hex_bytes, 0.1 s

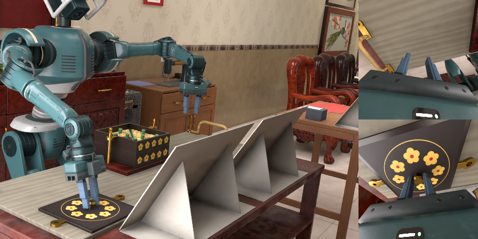R -194 528 1231, 24 96 -15, 55 -1 83, 25. L 88 404 2007, -1 100 0, -91 -1 -43, 40. Base. Camera 1406, 2 22 98, 100 -9 0

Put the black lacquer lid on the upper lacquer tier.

7E17FE794800800800FFF800800800800800800A32800800800
